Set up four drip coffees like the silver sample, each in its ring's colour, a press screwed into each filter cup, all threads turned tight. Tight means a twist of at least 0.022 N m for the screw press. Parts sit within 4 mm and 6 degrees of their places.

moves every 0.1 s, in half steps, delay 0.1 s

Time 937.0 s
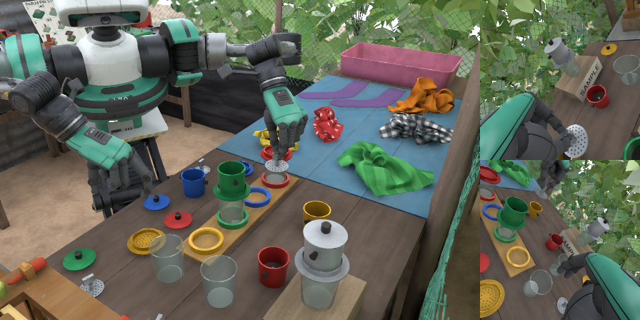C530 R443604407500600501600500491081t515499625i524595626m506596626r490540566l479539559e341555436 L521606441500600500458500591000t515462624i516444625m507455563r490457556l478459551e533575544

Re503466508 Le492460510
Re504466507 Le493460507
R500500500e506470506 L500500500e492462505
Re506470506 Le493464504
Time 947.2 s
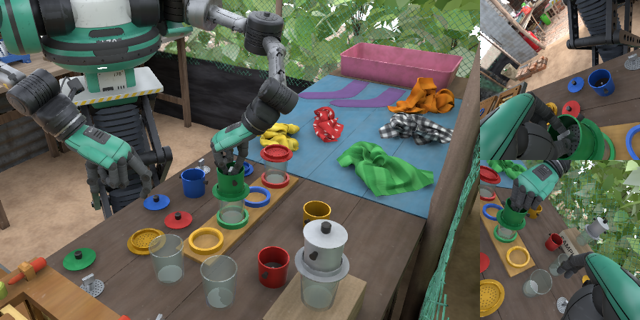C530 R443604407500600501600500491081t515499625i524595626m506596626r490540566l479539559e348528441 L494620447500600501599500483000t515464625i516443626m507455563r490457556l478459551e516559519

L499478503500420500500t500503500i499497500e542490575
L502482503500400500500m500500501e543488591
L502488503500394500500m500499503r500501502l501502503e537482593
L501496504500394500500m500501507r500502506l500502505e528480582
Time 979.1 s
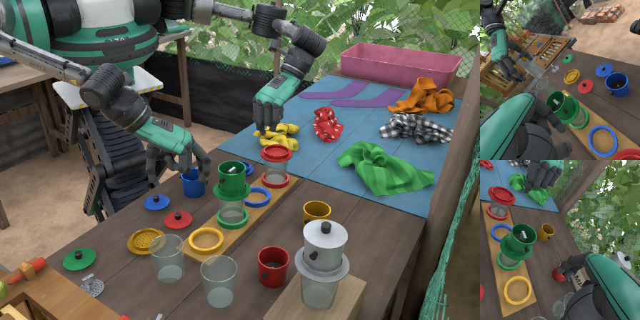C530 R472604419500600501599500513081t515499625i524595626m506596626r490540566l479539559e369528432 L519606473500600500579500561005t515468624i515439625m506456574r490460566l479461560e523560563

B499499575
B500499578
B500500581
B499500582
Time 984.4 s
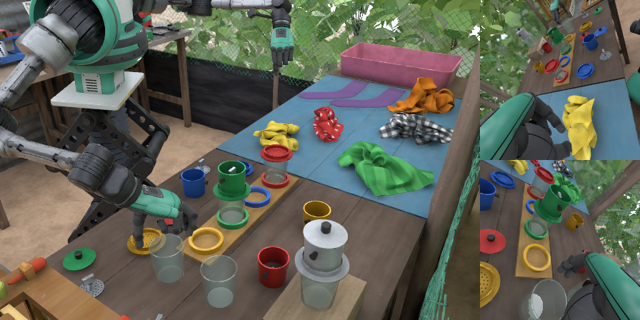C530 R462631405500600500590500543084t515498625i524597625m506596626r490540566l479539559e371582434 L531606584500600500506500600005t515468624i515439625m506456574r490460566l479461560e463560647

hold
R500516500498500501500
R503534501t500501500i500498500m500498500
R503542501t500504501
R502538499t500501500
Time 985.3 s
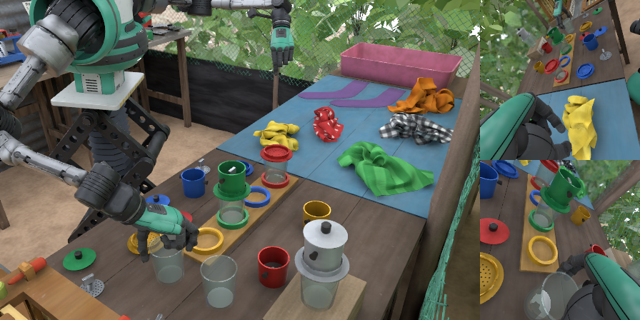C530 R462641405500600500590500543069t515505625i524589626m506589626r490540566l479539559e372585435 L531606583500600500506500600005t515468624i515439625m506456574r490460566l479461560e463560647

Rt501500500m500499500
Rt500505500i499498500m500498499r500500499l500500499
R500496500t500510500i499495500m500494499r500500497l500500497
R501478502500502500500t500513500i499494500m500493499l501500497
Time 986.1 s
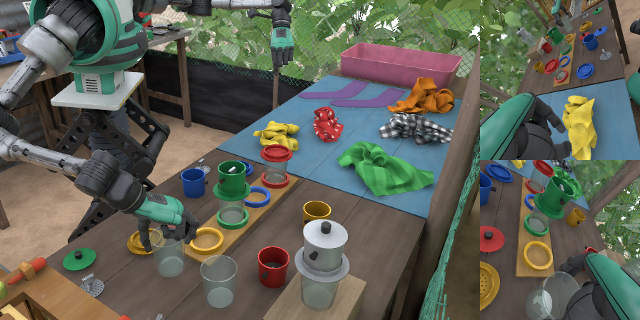C530 R464634407499600500592501539061t515509625i524584626m506585625r490540562l479539556e371584435 L531606583500600500506500600005t515468624i515439625m506456574r490460566l479461560e463560647

R550468561500518500500t501513499l500500498e505492489
R553482566502516499500r500501497l500500498
R552492564502516499500
R539512549500514500500l500501498
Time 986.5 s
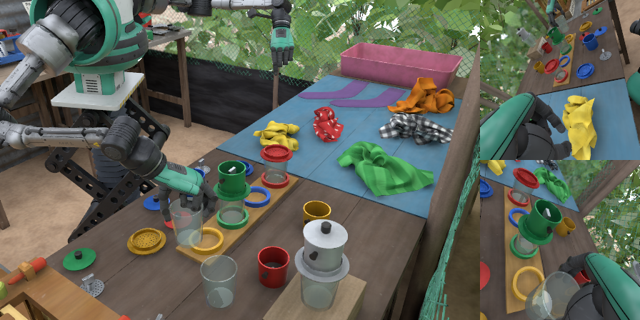C530 R474626419500600500596500527061t515508624i524584626m506585625r491540559l479540553e371582434 L531606584500600500506500600005t515468624i515439625m506456574r490460566l479461560e463560648

R525524531500512500500r499501498
R511518517
R502506506501502497500
Rr500502499l500501500
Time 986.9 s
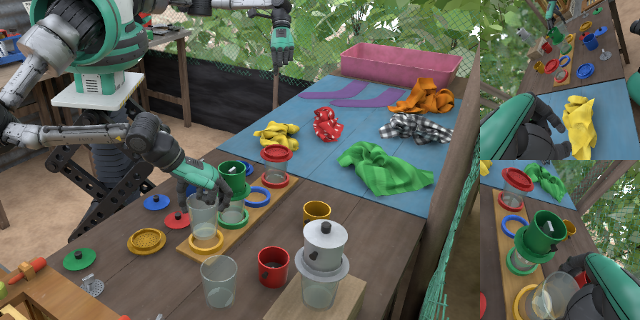C530 R480630427499600500598501519061t515508624i524584626m506585625r490541556l479541551e374583433 L531606584500600500506500600005t515468624i515439625m506456574r490460566l479461560e463560648

hold
R500500500
R501512502501500502500
R501524502
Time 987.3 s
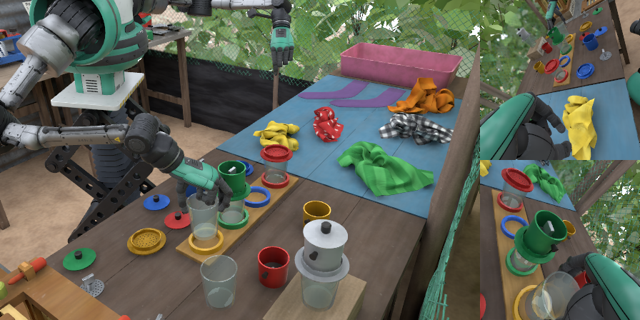C530 R480630427501600500598499518061t515508624i524584626m506585625r490543556l478542551e374584433 L531606583500600500506500600005t515468624i515439625m506456574r490460566l479461560e463560648

R501530502
R500528500502500499500
R498522501
R500516500t500509500i499496500m500495500
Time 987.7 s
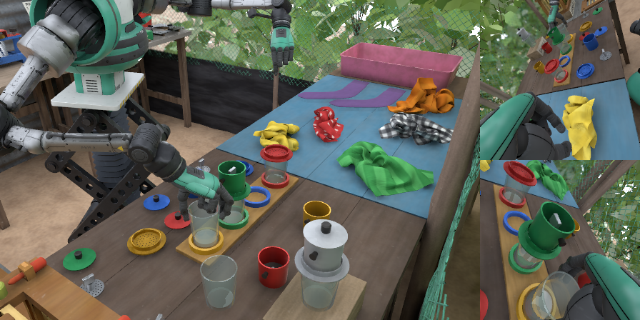C530 R480636427500600501598500519061t515508624i524584626m506585625r490543556l478542551e374585434 L531606583500600500506500600005t515468624i515439625m506456574r490460566l479461560e463560648

R500510500t500503500i500499500m500498500
Rt500499500i500501500m500501500
Rt500499500i500501500m500501500
Rt500498500i500502500m500502500
Rt500498500i500502500m500502500
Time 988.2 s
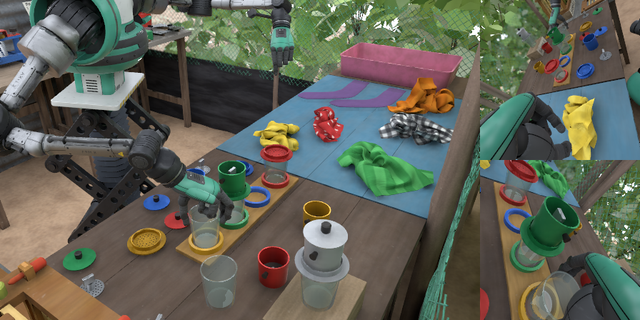C530 R480638427500600501598500518065t515506624i524586626m506587626r490543556l478542551e374585434 L531606584500600500506500600005t515468624i515439625m506456574r490460566l479461560e463560648

Rt500495500i500505500m500506500r500499501l500499501
Rt500492500i500508500m500508500r500499502l500500503
R500500500r500498506l501498505
Rr500499504l500499503
R500490500t500499500r500499507l501498503
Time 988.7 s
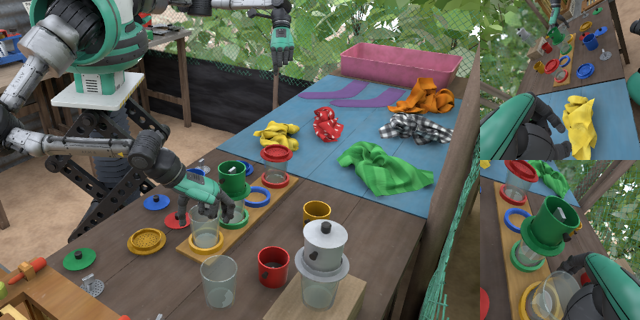C530 R480638427500600501598500518081t515498624i524594626m506595626r490541560l478540555e374585434 L531606584500600500506500600005t515468624i515439625m506456574r490460566l479461560e463560648

R500466500r500499505l501499503
R489448502500494500500i500501500m500501500r500499503l501499503
R460448505500476500500r500500502
R432460506498462501500r500500501l500500501
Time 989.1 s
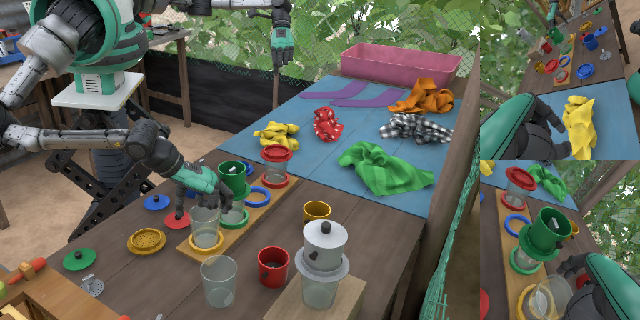C530 R478631427500600501597499522082t515498624i524595626m506596626r490540565l479539558e374584434 L531606583500600500506500600005t515468624i515439625m506456574r490460566l479461560e463560648

R412478508500456500500
R400498508500454500500l500500501
R400518508501452502500e456506546
R409538507501452502500e470512541
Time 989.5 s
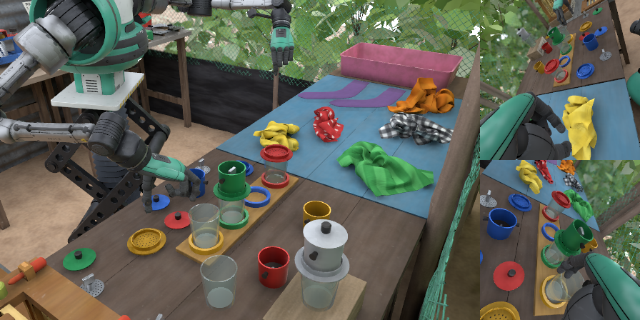C530 R459627429501600500585500552083t515498624i524595626m506596626r490540566l479539559e363582440 L531606584500600500506500600005t515468624i515439625m506456574r490460566l479461560e463560648

R427562505501452502500e485508524
R447576504499456503500e498502504
R472574501499464503500
R488556500501474502500
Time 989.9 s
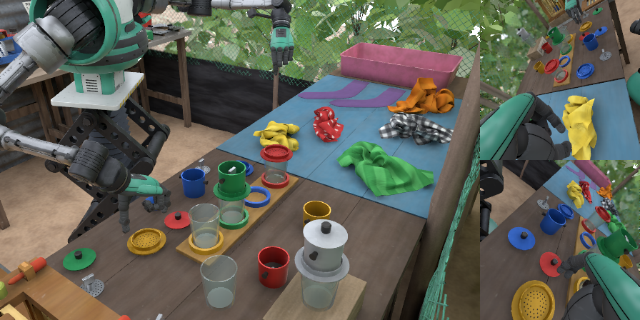C530 R445641430500600500563500577083t515498624i524595626m506596626r490540566l479539560e359583445 L531606584500600500506500600005t515468624i515439625m506456574r490460566l479461560e463560648

R497526499500486500500
R498506501
hold
hold
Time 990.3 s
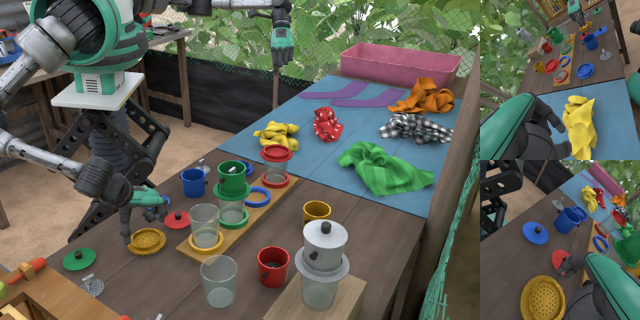C530 R445646430500600500556500583083t515498624i524595626m506596626r490540566l479539560e361584444 L531606583500600500506500600005t515468624i515439625m506456574r490460566l479461560e463560647

R502512503
R502526506501502502500t500501500i500499500m500498500
R501530504t500504501
R501528502t500502500
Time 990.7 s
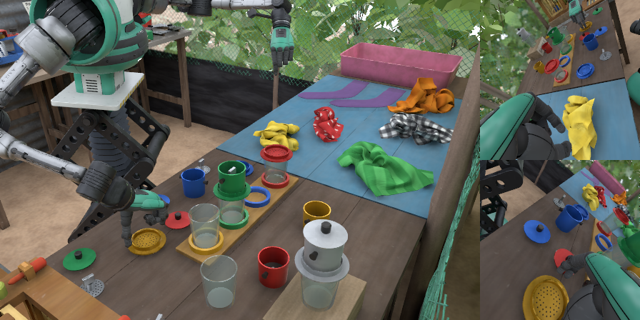C530 R445650431499600500557500582081t515498625i524595626m506595626r490540566l479539560e361585444 L531606583500600500506500600005t515468624i515439625m506456574r490460566l479461560e463560648

R500522500t500506500i500494500m500494500
R500514500t500509500i500490500m500489500
Rt500510500i500490500m500488500
Rt500499500i500502500m500500499
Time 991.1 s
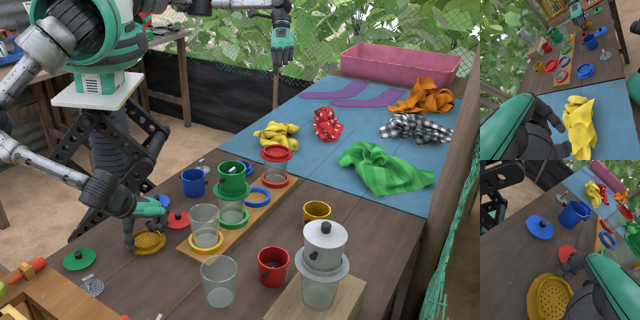C530 R445654431499600500557500582069t515504625i524587626m506590626r490540566l479539560e362586444 L531606584500600500506500600005t515468624i515439625m506456574r490460566l479461560e463560648

Rt500504500i499503500m500498499r500500499l500500499
Rt500510500i499500500m500495499r500500497l501500497
R500496500t500513500i499495500m500493500
R500474500500506500500i500496500r500500497l501501497
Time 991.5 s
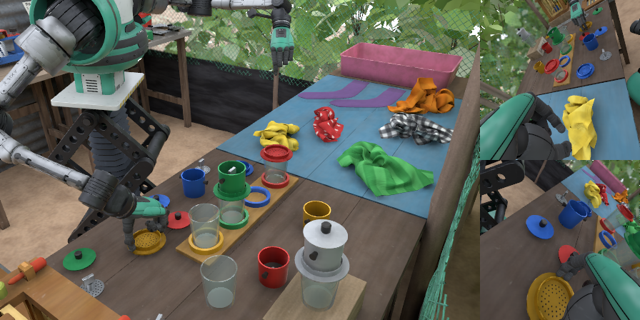C530 R445654431499600500557500582069t515505625i523587626m506591625r490540564l479539558e362586444 L531606583500600500506500600005t515468624i515439625m506456574r490460566l479461560e463560648

R500446500500514500500t500513500i500496500m500491499r500500497l501501497
R503420501500526500500r500500497
R509406499499536498500r500500497l500500498e475498528
R528406499500542500500r500500497l500500498e495518525
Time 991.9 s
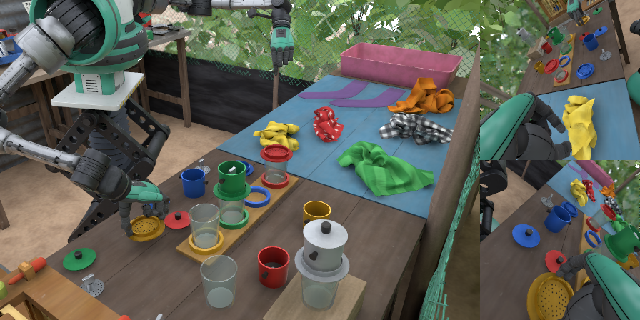C530 R445641431500600500568500573068t515506625i523587626m506591626r490540561l479540554e359584446 L531606583500600500506500600005t515468624i515439625m506456574r490460566l479461560e463560648

R552416495500542500500
R577438490500542500500t501512500r500501498l500501498
R593458489500542500500
R600476489501542497500
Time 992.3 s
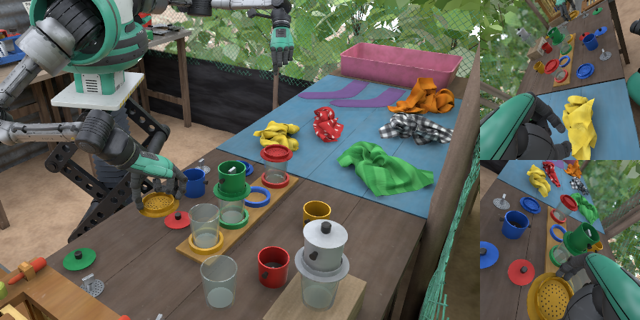C530 R458625429499600500587501549068t515506625i523587626m506591626r491540558l479540552e361587447 L531606584500600500506500600005t515468624i515439625m506456574r490460566l479461560e463560648

R599486490501540497500r499501499l500501499
R585494492499536498500
R568496494499528498500
R537498497499516498500r500501499
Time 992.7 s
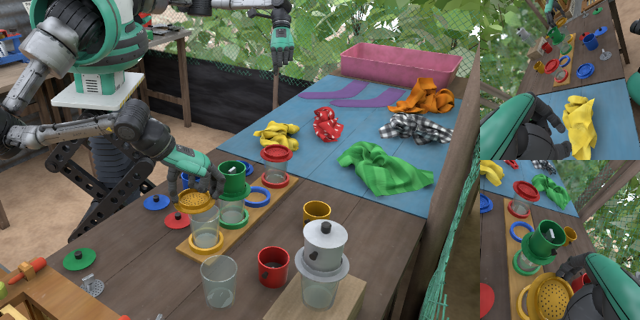C530 R477622427500600500597500523068t515506625i523587626m506591626r490541557l478541551e373589438 L531606583500600500506500600005t515468624i515439625m506456574r490460566l479461560e463560648

R512500500
hold
hold
R498514501
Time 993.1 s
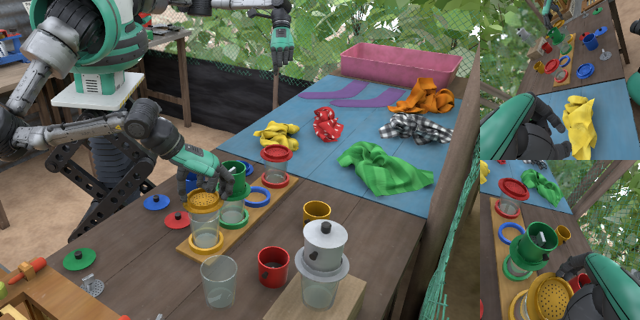C530 R480622427500600500598500518068t515506625i523587626m506591626r490542556l478541551e376589436 L531606584500600500506500600005t515468624i515439625m506456574r490460566l479461560e463560648

R499526503
R501530502
R500526500
R499520498
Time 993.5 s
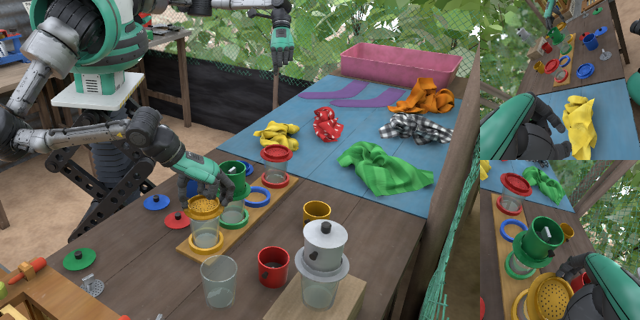C530 R480627428500600500598500518068t515506625i523587626m506591626r490542556l478541551e376590437 L531606584500600500506500600005t515468624i515439625m506456574r490460566l479461560e463560648

R498516501t500509500i500497500m500493499r500501500
R500510500t500503500i500499500m500498500
R500504500t500499500i500501500m500501500r500499500
R500500500t500499500i500502500m500502500r500499500
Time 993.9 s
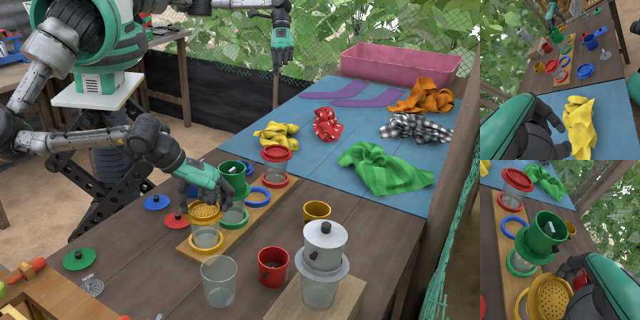C530 R480630427500600500598500518068t515505625i524587626m506591625r490543556l478541551e376591438 L531606584500600500506500600005t515468624i515439625m506456574r490460566l479461560e463560648

R500498500t500498500i500502500m500502500
Rt500497500i500503500m500503500
Rt500497500i500503500
Rm500501500
Rt500498500i500502500r500500502l500499501
R500496500t500496500i500505500m500502500r500500504l500499503
R501476494501508502500r500499503l501497504
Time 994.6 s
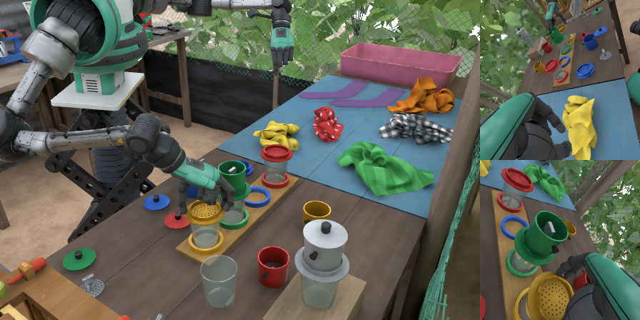C530 R480630427500600500598500518076t515501625i524591626m506594625r490542557l478541551e376591438 L531606584500600500506500600005t515468624i515439625m506456574r490460566l479461560e463560648

R504458481501520502500r500499506l501499505
R512464449500542500500t500499500
R521482415500562500500r500500504l500500502
R524496398500570500500l500500502
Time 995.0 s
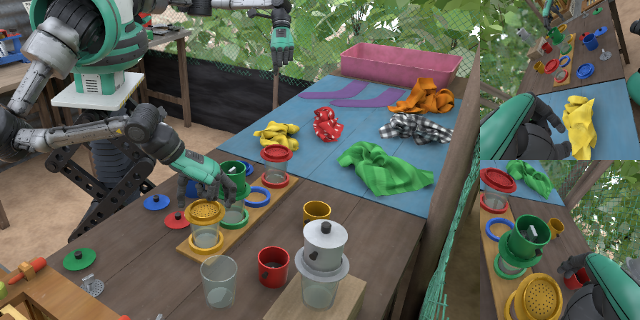C530 R482624422500600500600500502083t515498625i524596626m506596625r490541563l479539557e377591437 L531606584500600500506500600005t515468624i515439625m506456574r490460566l479461560e463560648

R525504395498572501500r500500502
R524510398498572501500l500500502
R523516404497570499500
R517530424497560499500
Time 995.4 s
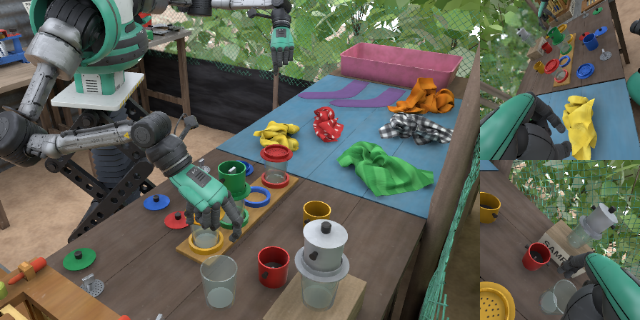C530 R487624401499600501588501452083t515497625i524596626m506596625r490541566l479539559e386592434 L531606583500600500506500600005t515468624i515439625m506456574r490460566l479461560e463560648

R510536450497548499500
R505526475497528499500
hold
hold
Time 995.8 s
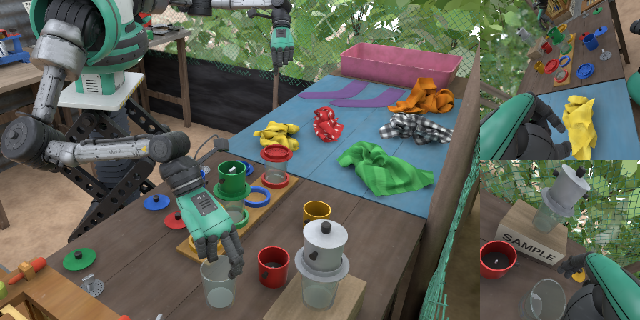C530 R490630389500600501566501425083t515497625i524596626m506596625r490541566l478539559e394595434 L531606583500600500506500600005t515468624i515439625m506456574r490460566l479461560e463560648

hold
R500518500
R502536499t500501500i500499500m500499500e499502503
R502544499t500502500i500501500
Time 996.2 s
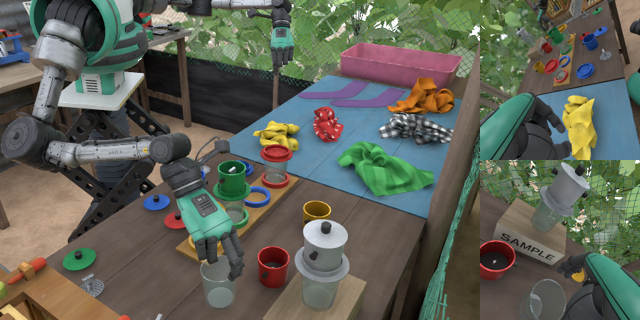C530 R490632389500600500565500424083t515497625i524596626m506596625r490541566l478539559e394595434 L531606584500600500506500600005t515468624i515439625m506456574r490460566l479461560e463560648

R499540498t500507501i500498500m500496500r500500498l500500498
R498530501t500503500i500497500m500496500r500499500l501500500
R500518500t500507500i500491500m500491500
R500508500t500508499i500490499m500488500r500500501l500500501
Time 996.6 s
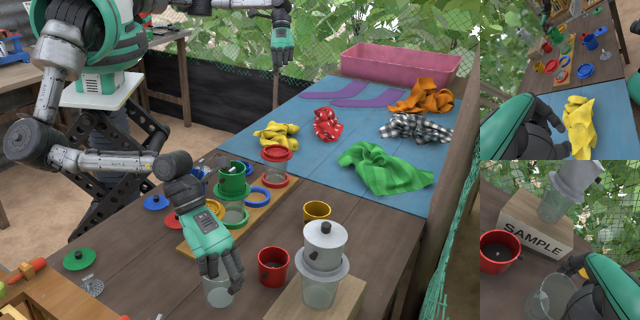C530 R490640389500600500565500424076t515502625i524594626m506593625r490540565l479539558e394596436 L531606583500600500506500600005t515468624i515439625m506456574r490460566l479461560e463560648

Rt500509500i500491500
Rt500499500i500497500
Rt500501500m500499500
R500496500500498500500t500507500i500498500m500497499r500500499l500500499
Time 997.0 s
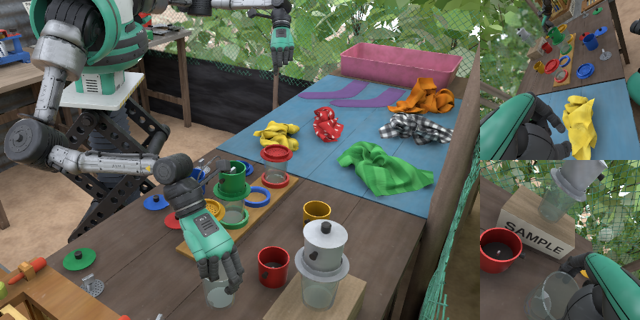C530 R490641388500600500565500424063t515506625i524584626m506584626r490540566l479539559e394597436 L531606583500600500506500600005t515468624i515439625m506456574r490460566l479461560e463560648

R500474500500490500500t500514500i500495500m500495499r500500497l501500497
R503444501500480500500i500494500m500494499
R514418507500464500500t500513499i499493499m500493499r500500497l501501497
R529410515501450502500r500500497
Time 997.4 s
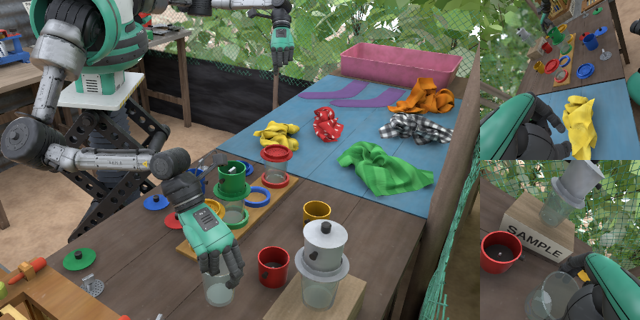C530 R490636388500600500571500429061t515508625i524584626m506584625r491540564l479539557e393594434 L531606583500600500506500600005t515468624i515439625m506456574r490460566l479461560e463560647

R554422527501442502500l500500498
R576444536500442500500r500500497l500500498
R588468543502442499500
R593486544502442499500r499500497l500501498
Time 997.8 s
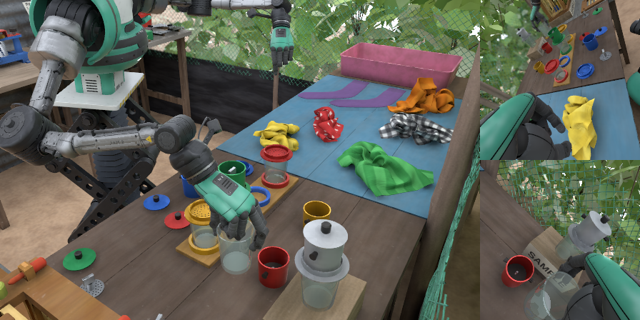C530 R501620394499600500593501463061t515508625i524583625m506584625r491540560l479540554e399585426 L531606584500600500506500600005t515468624i515439625m506456574r490460566l479461560e463560648

R593498544502442499500
R593502544502444499500
R595504546502444499500r500501499l500501499
R595506550501442497500
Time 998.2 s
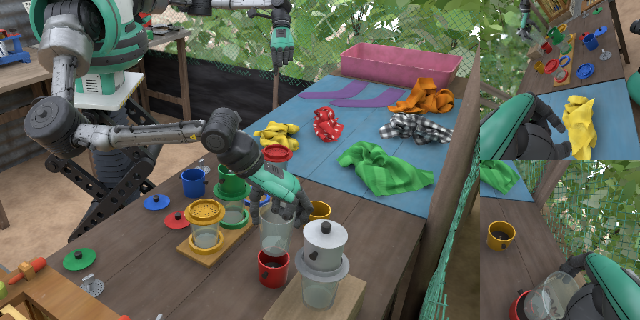C530 R521619404499600500600501505061t515508625i524583625m506584625r490540558l478541552e418580423 L531606583500600500506500600005t515468624i515439625m506456574r490460566l479461560e463560648

R585506564501442497500
R567504576499442498500r500501499l500501499
R532504589499440498500
R497504598500442500500
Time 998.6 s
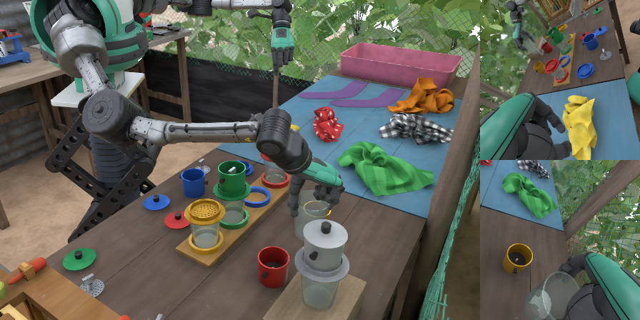C530 R538621417499600500588501547061t515508625i524583625m506584625r490541557l478542551e441579432 L531606583500600500506500600005t515468624i515439625m506456574r490460566l479461560e463560647

R468504597500442500500r500502499
R451504592500442500500
R440504587503442501500
R436504588503442501500
